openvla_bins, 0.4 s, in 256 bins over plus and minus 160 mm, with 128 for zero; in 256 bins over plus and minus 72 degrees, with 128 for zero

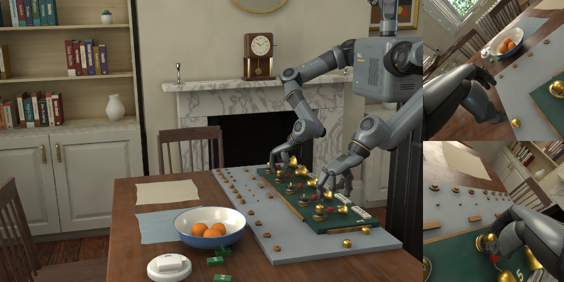R 290 126 1801, 3 97 24, -78 -13 62, 17, tips 17 29 123, 25 63 125, 6 63 124, -14 42 57. L 372 159 1271, 3 97 24, 98 -7 18, 63, tips 17 -7 124, 27 -86 125, 6 -87 125, -13 -40 67. Base. Camera 654, -3 -97 -24

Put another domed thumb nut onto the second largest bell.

128 127 128 129 139 131 7 127 127 129 128 128 128 128 128 128 128 128 128 128 128 128 128 128 128 167 128 128 128 128 128 128 128 128 128 128 128 128 128 128 128
